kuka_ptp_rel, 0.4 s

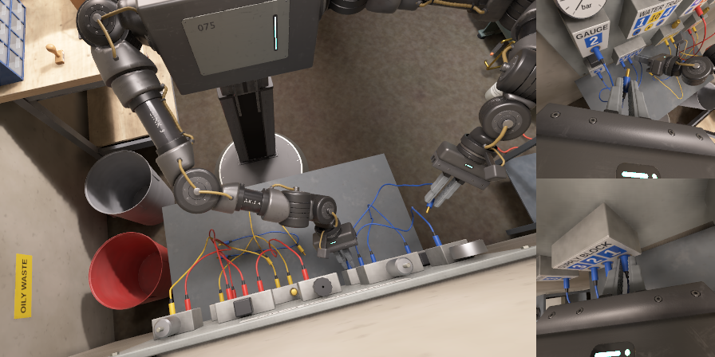R joints 64 -9 -100 63 -23 -49 140, 623 165 157, 69 30 -66, 1 -91 -41, 10. L joints 84 71 -75 115 -59 3 97, 540 344 390, 45 -47 -76, -64 -76 9, 10. Torso joints 914. Base. Camera 648 -33 1078, -33 4 -94, 22 97 -4

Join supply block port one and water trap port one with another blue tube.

R: PTP_REL {A1 -0.01, A2 0.03, A3 0.00, A4 -0.02, A5 0.03, A6 0.05, A7 -0.02}
R: GRIP(0.0)
L: PTP_REL {A1 0.02, A2 0.02, A3 0.02, A4 0.02, A5 -0.05, A6 0.02, A7 0.02}
L: GRIP(0.4)
SET_base({forward -0.3, left 0.0, turn_left 0.01})
